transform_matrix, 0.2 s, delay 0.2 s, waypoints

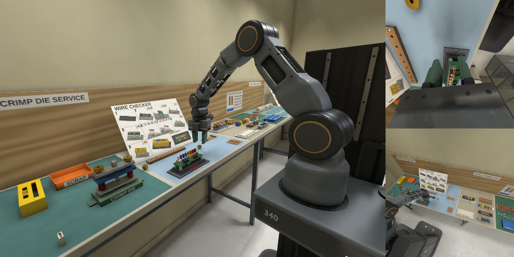R 32 -473 95, 0 -1 -100, -40 92 -1, 34. Base. Camera 572 111 366, -63 -74 -26, -76 65 -3
matrix: -0.916 -0.401 0.001 0.032 -0.401 0.916 -0.011 -0.473 0.004 -0.011 -1.000 0.095; gripper: 0.034
base: 0.000 0.000 0.000

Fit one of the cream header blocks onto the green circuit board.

matrix: -0.775 -0.632 -0.001 -0.047 -0.632 0.775 -0.005 -0.499 0.004 -0.003 -1.000 0.102; gripper: 0.035
